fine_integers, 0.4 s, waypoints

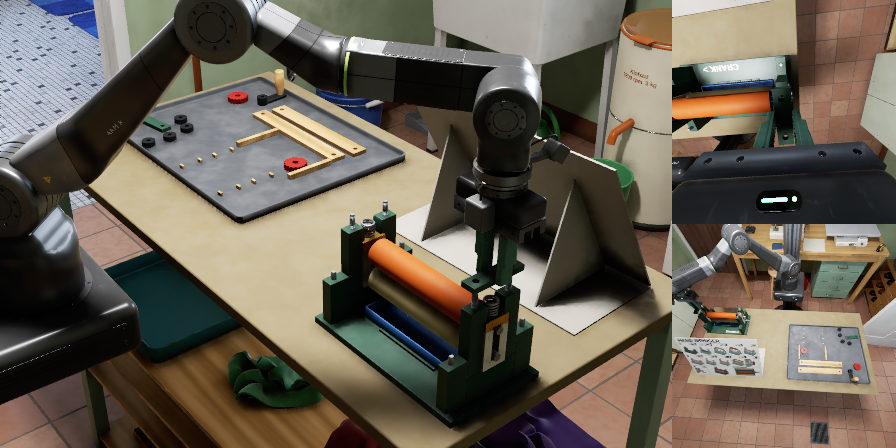R 473 -560 205, 0 0 -100, 3 -100 0, 23. Base. Camera -288 -1275 890, 50 70 -51, 81 -59 -1
47317,-56040,20454,31384,418,31,2323,0,0,0

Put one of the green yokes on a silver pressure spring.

47274,-55996,19851,31388,416,27,0,0,14,2
